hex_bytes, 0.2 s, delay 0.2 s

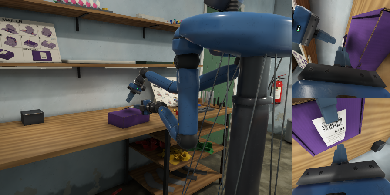R -121 274 1418, -49 87 -7, -63 -40 -67, 0. L -62 304 1356, -72 12 68, 9 99 -8, 0. Base. Camera 424, 0 17 98, 100 -2 0

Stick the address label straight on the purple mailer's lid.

8457978D57F3801804FFF8078868188017F17FEFFF800800800
